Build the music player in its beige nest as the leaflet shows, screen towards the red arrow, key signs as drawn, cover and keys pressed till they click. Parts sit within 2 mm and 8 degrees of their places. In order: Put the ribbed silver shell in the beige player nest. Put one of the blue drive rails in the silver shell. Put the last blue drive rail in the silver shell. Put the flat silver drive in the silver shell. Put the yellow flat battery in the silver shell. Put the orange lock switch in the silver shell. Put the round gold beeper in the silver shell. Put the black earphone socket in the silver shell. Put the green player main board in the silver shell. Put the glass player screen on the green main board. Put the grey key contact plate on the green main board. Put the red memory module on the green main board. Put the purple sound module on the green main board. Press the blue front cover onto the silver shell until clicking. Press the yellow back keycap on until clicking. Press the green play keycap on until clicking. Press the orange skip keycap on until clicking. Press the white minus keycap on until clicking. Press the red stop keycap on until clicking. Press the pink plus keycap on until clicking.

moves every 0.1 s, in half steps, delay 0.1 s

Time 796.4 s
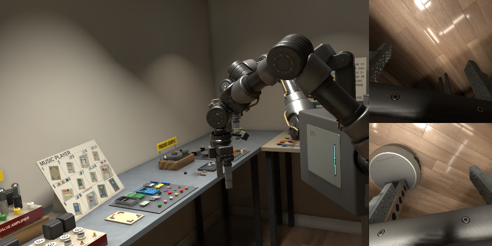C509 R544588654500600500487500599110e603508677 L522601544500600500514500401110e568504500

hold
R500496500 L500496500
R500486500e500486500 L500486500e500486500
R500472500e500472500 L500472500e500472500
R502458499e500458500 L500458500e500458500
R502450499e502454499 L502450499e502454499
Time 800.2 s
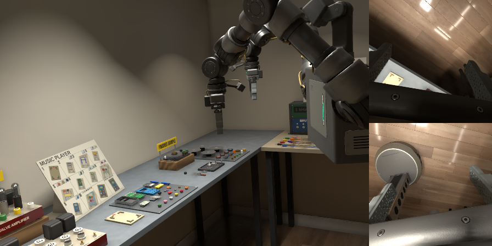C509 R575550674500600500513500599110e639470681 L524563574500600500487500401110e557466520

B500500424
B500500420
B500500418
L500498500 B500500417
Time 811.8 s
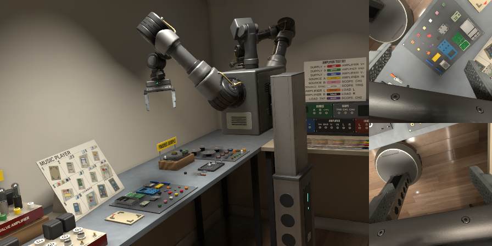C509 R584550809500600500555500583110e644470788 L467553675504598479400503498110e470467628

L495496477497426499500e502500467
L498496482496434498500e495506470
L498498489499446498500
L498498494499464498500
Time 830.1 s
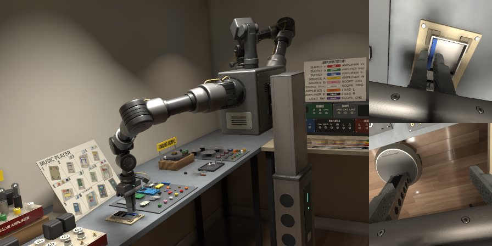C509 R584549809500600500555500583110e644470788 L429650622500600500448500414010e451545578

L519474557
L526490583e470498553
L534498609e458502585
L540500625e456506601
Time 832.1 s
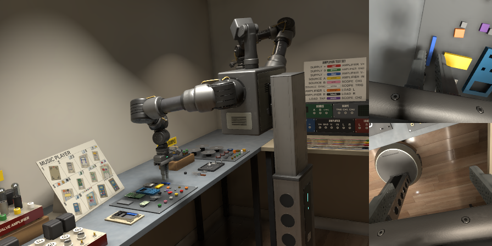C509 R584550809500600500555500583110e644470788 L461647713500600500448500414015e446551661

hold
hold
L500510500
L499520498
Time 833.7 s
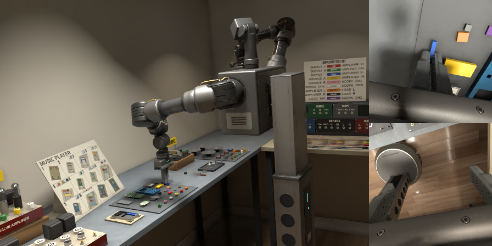C509 R584550809500600500555500583110e644470788 L460653713500600500448500414005e447555661

L500500500500500500509
hold
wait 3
L500490500
L501480497
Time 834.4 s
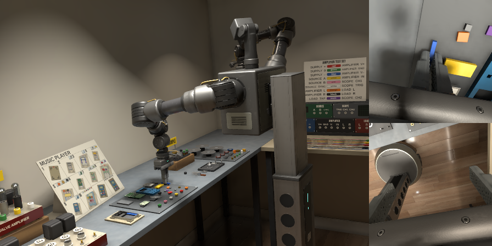C509 R584550809500600500555500583110e644470788 L460653713500600500448500414005e447555661

L496468486
L490464471
L481472446
L472484418e473476419
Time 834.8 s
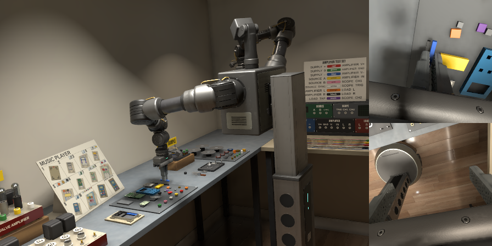C509 R584550809500600500555500583110e644470788 L460647710500600500448500414005e445551658

L463494393
L457498380
L455502374
L457502373e492488369
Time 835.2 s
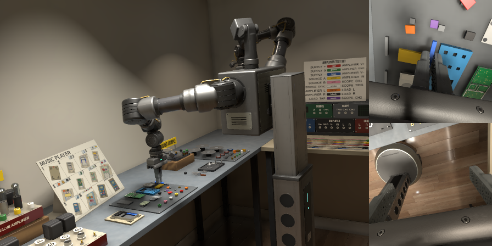C509 R584550809500600500555500583110e644470788 L453645692500600500448500414005e440548640

L455500371e500484370
L455498374e509484372
L455500374e517486374
L457500373e524486381
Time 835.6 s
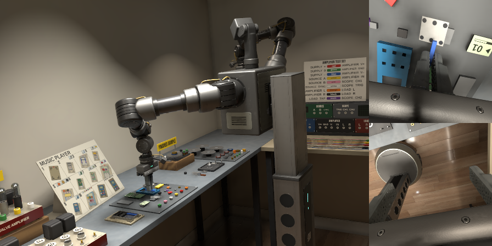C509 R584550809500600500555500583110e644470788 L444645667500600500448500414005e439546614

L455500371
L455500371
L455498374
L456502376
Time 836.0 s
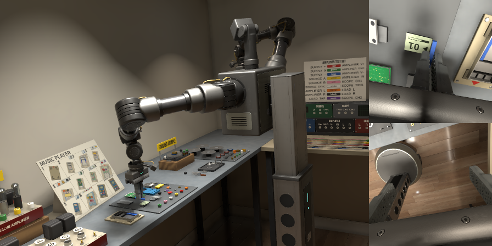C509 R584549809500600500555500583110e644471788 L435645642500600500448500414005e445544591

L460508385e537496430
L465514401e533496445
L473520427e521500467
L482520452
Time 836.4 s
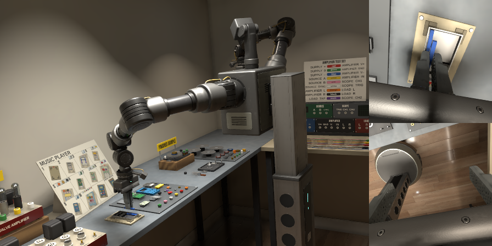C509 R584549809500600500555500583110e644470788 L426647619500600500448500414005e452543576

L490516473
L495508489
hold
hold
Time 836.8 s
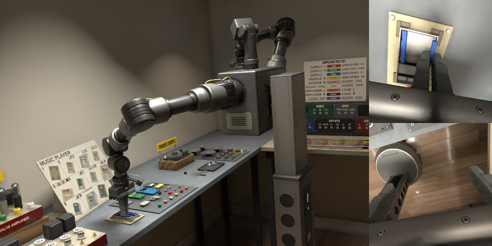C509 R584549809500600500555500583110e644470788 L424650612500600500448500414005e454544574

L501500502
hold
hold
L501500502
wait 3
L502504499
L502508499
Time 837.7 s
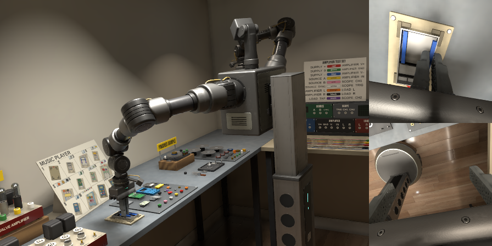C509 R584550809500600500555500583110e644470788 L424650613500600500448500414005e454544574

L500508500
L500508500
hold
L500504500
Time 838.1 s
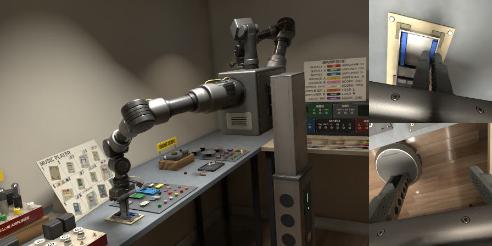C509 R584550809500600500555500583110e644470788 L424652613500600500448500414005e453545574

hold
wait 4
L501500497
hold
hold
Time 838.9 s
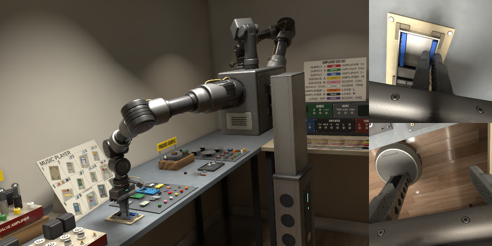C509 R584550809500600500555500583110e644470788 L424652612500600500448500414005e453545574

hold
L500500500500500500510
L500500500500500500504
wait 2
L500498500
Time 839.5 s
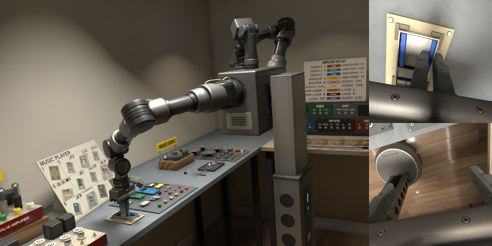C509 R584550809500600500555500583110e644470788 L424652612500600500448500414009e453545574

L500492500
L500482500
L500478500
L498480501
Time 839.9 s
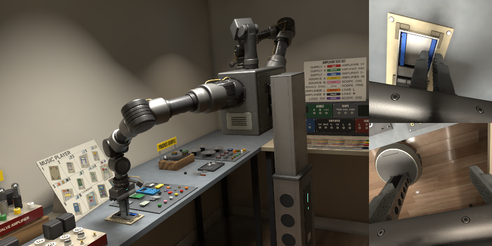C509 R584550809500600500555500583110e644470788 L424651612500600500448500414009e454544574

L500486500
L500492500
L500496500
hold
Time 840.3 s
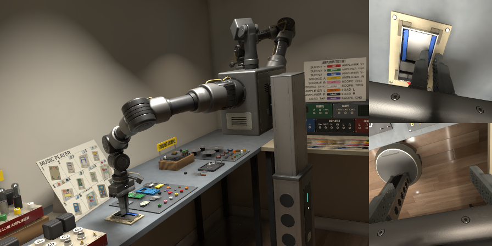C509 R584550809500600500555500583110e644470788 L424647612500600500448500414009e454543573

hold
hold
L513504523500500500508
L523510542
L527514552
